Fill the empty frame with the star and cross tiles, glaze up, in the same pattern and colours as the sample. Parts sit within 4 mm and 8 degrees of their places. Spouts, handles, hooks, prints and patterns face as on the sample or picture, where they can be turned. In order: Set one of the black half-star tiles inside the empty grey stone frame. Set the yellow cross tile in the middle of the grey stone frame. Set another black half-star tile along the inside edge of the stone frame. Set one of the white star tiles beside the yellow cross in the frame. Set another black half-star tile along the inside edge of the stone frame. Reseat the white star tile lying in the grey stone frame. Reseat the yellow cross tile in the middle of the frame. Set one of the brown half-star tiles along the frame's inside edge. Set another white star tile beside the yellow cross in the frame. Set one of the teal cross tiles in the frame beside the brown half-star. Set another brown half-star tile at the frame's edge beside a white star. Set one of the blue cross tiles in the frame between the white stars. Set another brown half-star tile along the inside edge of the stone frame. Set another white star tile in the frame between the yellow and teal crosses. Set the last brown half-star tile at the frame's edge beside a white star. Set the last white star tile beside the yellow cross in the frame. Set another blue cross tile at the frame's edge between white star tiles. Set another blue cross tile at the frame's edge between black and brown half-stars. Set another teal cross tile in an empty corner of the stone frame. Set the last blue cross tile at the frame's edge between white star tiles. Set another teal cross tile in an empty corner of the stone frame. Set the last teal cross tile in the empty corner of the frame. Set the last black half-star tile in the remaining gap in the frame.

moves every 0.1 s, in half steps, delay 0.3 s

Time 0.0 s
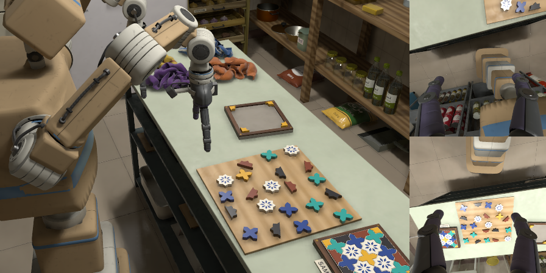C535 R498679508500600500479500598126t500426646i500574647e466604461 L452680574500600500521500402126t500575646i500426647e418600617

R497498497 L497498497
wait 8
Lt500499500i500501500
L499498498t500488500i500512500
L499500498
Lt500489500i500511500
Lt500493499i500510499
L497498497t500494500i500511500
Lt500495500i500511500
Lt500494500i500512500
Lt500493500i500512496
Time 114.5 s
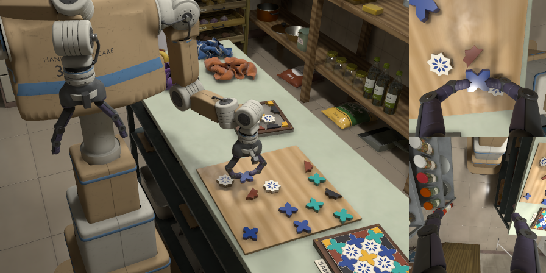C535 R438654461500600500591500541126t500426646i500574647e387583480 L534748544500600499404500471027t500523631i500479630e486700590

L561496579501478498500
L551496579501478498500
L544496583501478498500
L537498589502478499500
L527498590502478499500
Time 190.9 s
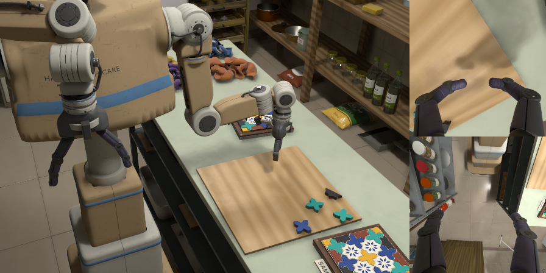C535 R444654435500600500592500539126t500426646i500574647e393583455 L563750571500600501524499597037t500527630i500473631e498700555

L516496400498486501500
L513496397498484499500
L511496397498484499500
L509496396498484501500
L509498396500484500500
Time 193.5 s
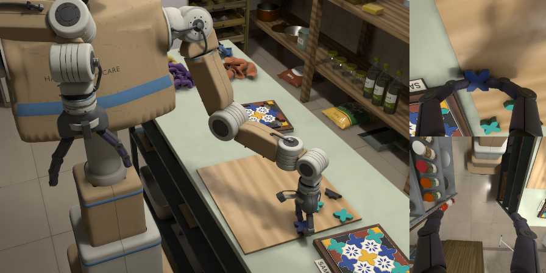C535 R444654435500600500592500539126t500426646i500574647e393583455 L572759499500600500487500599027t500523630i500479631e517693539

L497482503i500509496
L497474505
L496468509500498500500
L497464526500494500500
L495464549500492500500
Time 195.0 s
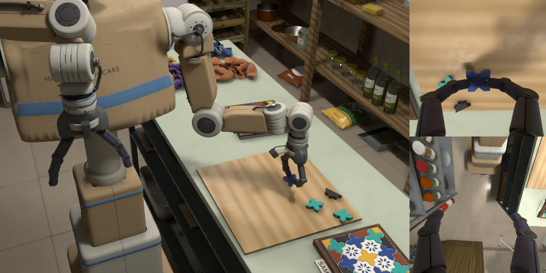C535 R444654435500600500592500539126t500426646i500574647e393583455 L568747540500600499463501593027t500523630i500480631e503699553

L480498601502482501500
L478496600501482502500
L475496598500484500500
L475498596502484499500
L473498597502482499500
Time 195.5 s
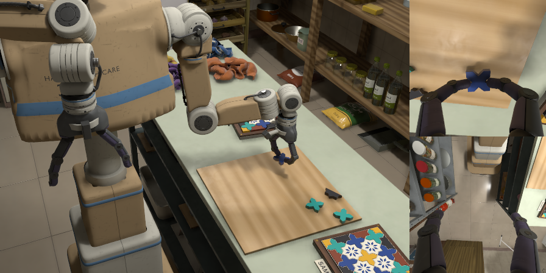C535 R444654435500600500592500539126t500426646i500574647e393583455 L564748567500600500448500585027t500523630i500480631e498700558

L471496597502482499500
L469496598502482499500
L467498596502482501500
L465498597502484501500
L463498598502482499500
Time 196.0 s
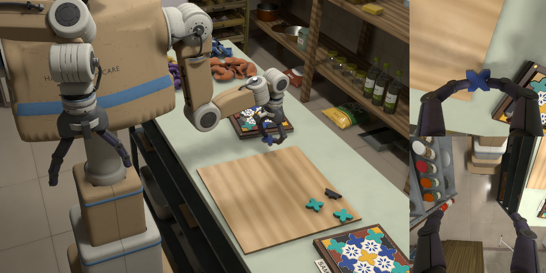C535 R444654435500600500592500539126t500426646i500574647e393583455 L557747593501600499435501576027t500523630i500480631e498700561

L462496594500482500500
L460496594501482502500
L460498594502484501500
L460498594502484499500
L466506578502486499500
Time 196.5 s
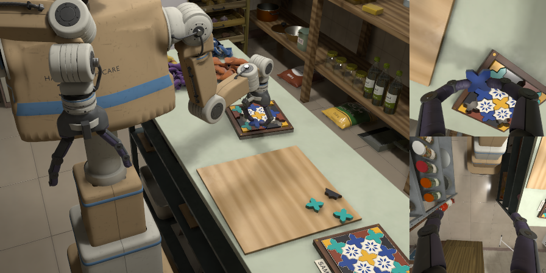C535 R444654435500600500592500539126t500426646i500574647e393583455 L547748619500600499423501564027t500523630i500480631e502699569

L473516559502488501500
L480520541502492501500
L487518527502494499500
L493512512
L497508503
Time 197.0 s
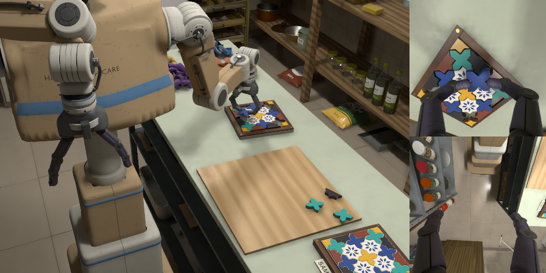C535 R444654435500600500592500539126t500426646i500574647e393583455 L539750640500600499415500553027t500523630i500480631e504695581

L498506501
hold
L498498501
hold
hold
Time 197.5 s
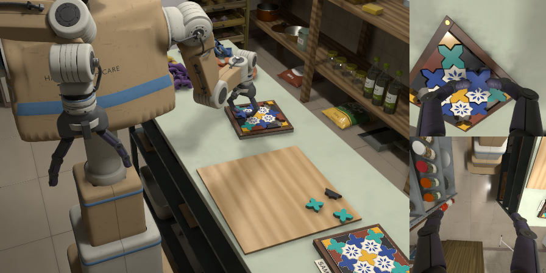C535 R444654435500600500592500539126t500426646i500574647e393583455 L538754642500600500414500551027t500523630i500480631e505694583

L500498500
L502500501
L502502501
L500504500
L498506501
L496508501
L496506501
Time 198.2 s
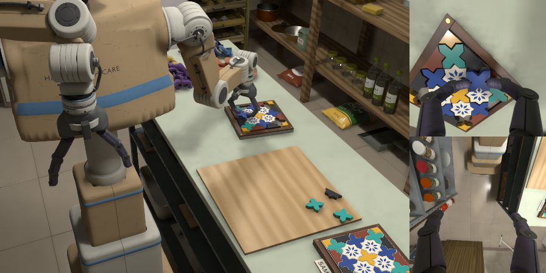C535 R444654435500600500592500539126t500426646i500574647e393583455 L538755642500600500414500551027t500523630i500480631e505694583

L498504501
L498500501500502500500
L498498501
hold
hold
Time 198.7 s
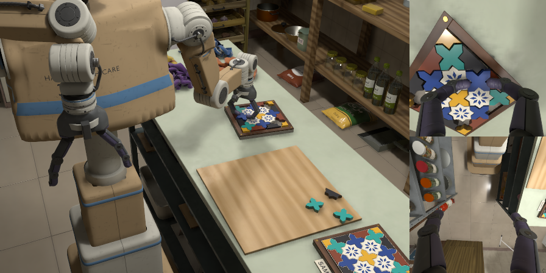C535 R444654435500600500592500539126t500426646i500574647e393583455 L538757642500600500414500551027t500523630i500480631e505694583

Lt500496498i500505498
L498500501t500499500i500501500
Lt500502500i500498500
L498496501t500505500i500496500
L498494501i500496500
L498490501t500502500i500496500
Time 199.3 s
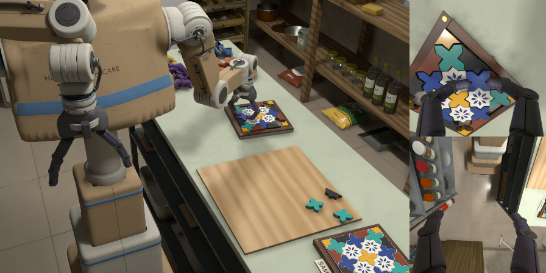C535 R444654435500600500592500539126t500426646i500574647e393583455 L538757642500600500415500552027t500523630i500480631e505694583

L498482499t500499500
L498474494
L505470480
L514470461t500501500i500498500
L526480435
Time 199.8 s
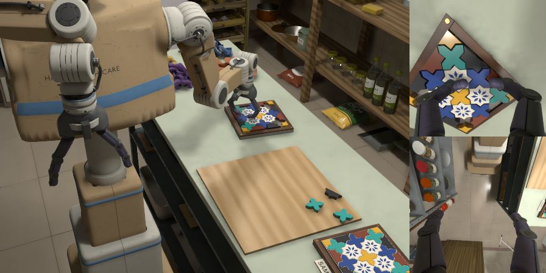C535 R444654435500600500592500539126t500426646i500574647e393583455 L538755642500600500415500552035t500527630i500475631e505694583

L532492412498502501500
L535498403
L534498405
L534498405498502499500
L535498403
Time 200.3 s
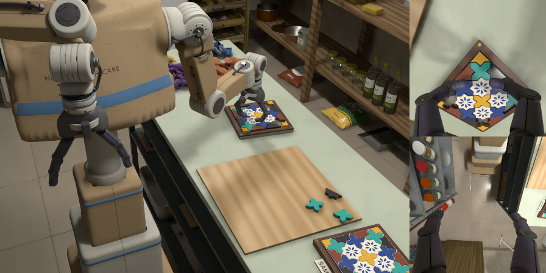C535 R444654435500600500592500539126t500426646i500574647e393583455 L545750625500600501415500553037t500527630i500473631e502697574

L537498402
L536498405500502500500
L534498405
L535496407498502499500
L535496403
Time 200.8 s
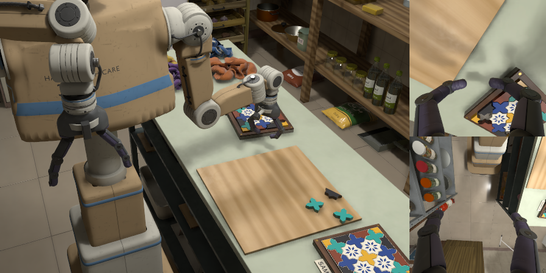C535 R444654435500600500592500539126t500426646i500574647e393583455 L555750599500600501416500554038t500527630i500473631e498700565

L536496405498502499500
L534498405
L536498405498502499500
L536496405
L538496404
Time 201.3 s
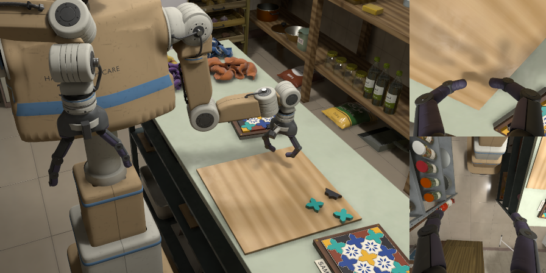C535 R444654435500600500592500539126t500426646i500574647e393583455 L566750572500600501417500555038t500527630i500473631e498700562

L536496405500502500500
L534496405
L534500405498502499500
L535504407
L530510421498502499500
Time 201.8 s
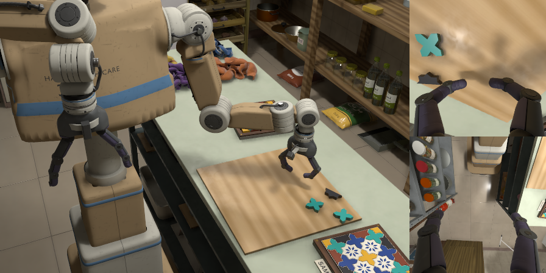C535 R444654435500600500592500539126t500426646i500574647e393583455 L576750545500600501418499557038t500527630i500473631e508698557

L522516438
L514518459
L506516478
L502512491
L499508498
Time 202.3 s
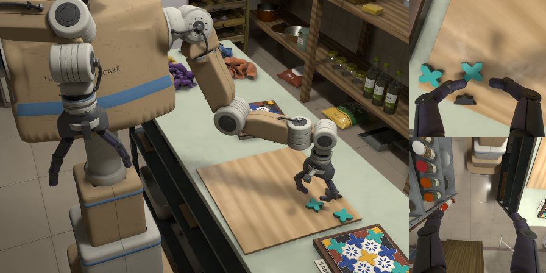C535 R444654435500600500592500539126t500426646i500574647e393583455 L584754524500600501418499558038t500527630i500473631e520693547

L498504501
hold
hold
hold
L497502503
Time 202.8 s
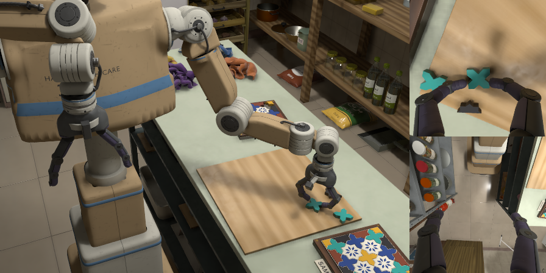C535 R444654435500600500592500539126t500426646i500574647e393583455 L585758521500600500418500558038t500527630i500473631e522692545

L495508504t500494500i500505500
L496506501
Li500505500
Lt500497500i500505500
Li500505500
Lt500502499i500502499
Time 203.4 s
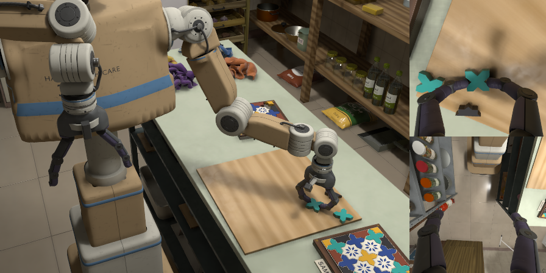C535 R444654435500600500592500539126t500426646i500574647e393583455 L585759522500600500418500558029t500522630i500477631e521692545

Lt500500498i500505497
L496492501t500497497i500508495
L497484503t500495497i500508496
L497474505t500493498i500509497
L496466509
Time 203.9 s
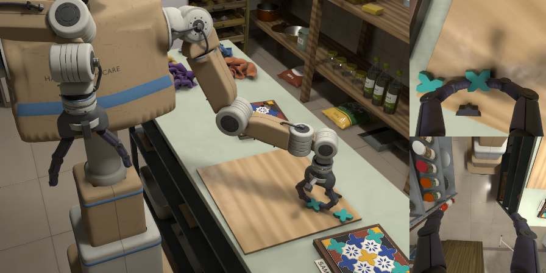C535 R444654435500600500592500539126t500426646i500574647e393583455 L585759522500600500418500558027t500523630i500480630e521692545

L495464526
L492466548t500494497i500510496
L489468572500498500500
L486474591
L486482599
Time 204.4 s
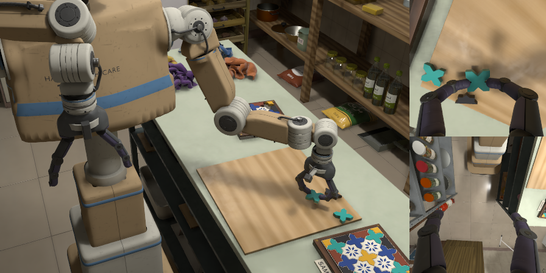C535 R444654435500600500592500539126t500426646i500574647e393583455 L585752526500600500418500558027t500523630i500479631e520693547

L485490597501498502500
L487494601
L488496599502498499500
L486496599
L487496601502498499500
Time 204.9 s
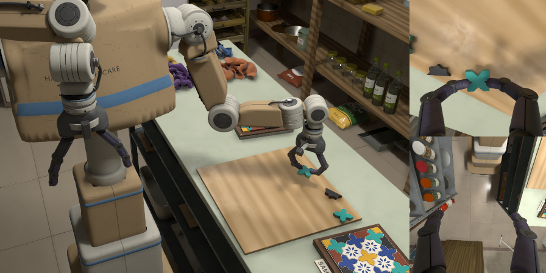C535 R444654435500600500592500539126t500426646i500574647e393583455 L581748551500600499417500556027t500523630i500480631e514696556

L486496599
L487496601502498499500
L487498601
L486498599500498500500
L485496602
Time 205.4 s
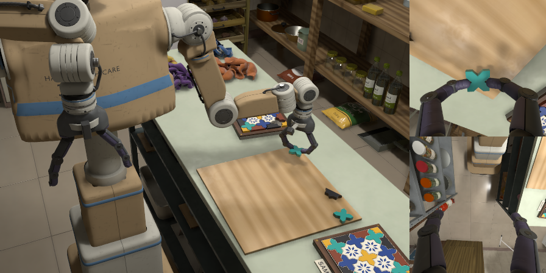C535 R444654435500600500592500539126t500426646i500574647e393583455 L578747578500600499416501555027t500523630i500480631e512697562

L486496599502498499500
L488496599
L487496597502498501500
L485496597
L485498597502498499500
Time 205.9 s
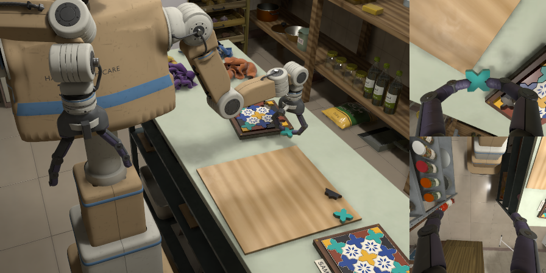C535 R444654435500600500592500539126t500426646i500574647e393583455 L575748606500600499416501554027t500523630i500480631e515695571

L488508584502498499500
L489516565502498499500
L491518544
L495518526
L497512511
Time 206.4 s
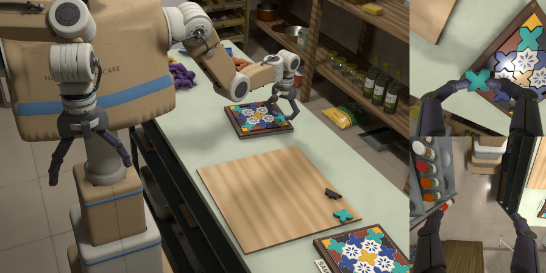C535 R444654435500600500592500539126t500426646i500574647e393583455 L572749630500600499415500552027t500523630i500480631e521688584

L497508503
L496504501
L496502501
hold
hold
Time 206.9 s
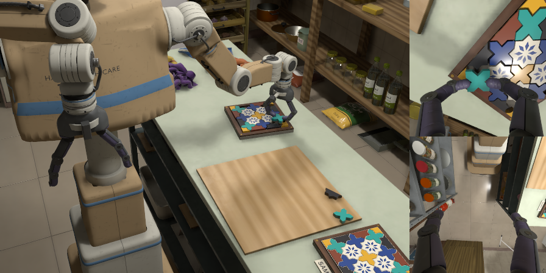C535 R444654435500600500592500539126t500426646i500574647e393583455 L571754635500600500415500552027t500523630i500480631e522685589

hold
L498500499
L499504498
L498506501
L498506501
L498506501
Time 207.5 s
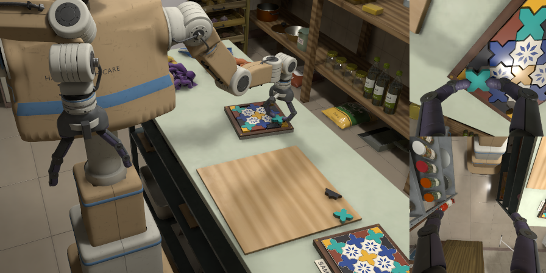C535 R444654435500600500592500539126t500426646i500574647e393583455 L571755635500600500415500552027t500523630i500480631e522685589

hold
L496500501
hold
hold
L498496501
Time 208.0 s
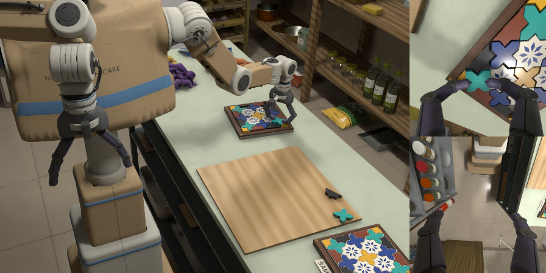C535 R444654435500600500592500539126t500426646i500574647e393583455 L572757635500600500415500552027t500523630i500480631e523685589

Lt500496498i500508497
L498498501t500499499i500503499
Lt500501500i500499500
Lt500503500i500496500
L498496501t500504500i500495500
L498492501
L498488501t500501500i500497500
L498482499
L498474494500502500500
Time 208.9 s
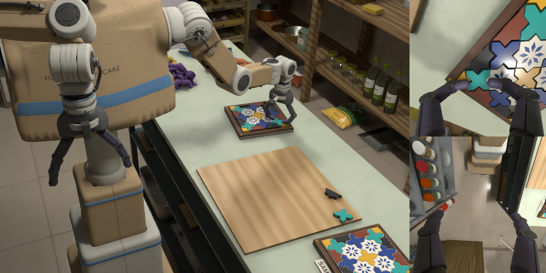C535 R444654435500600500592500539126t500426646i500574647e393583455 L571757635500600500415500552031t500525630i500477631e523685589

L502470479502504499500
L507472459502504499500t500501500i500498500
L516482429501508498500
L520492409503512497500
L523496402505512496500
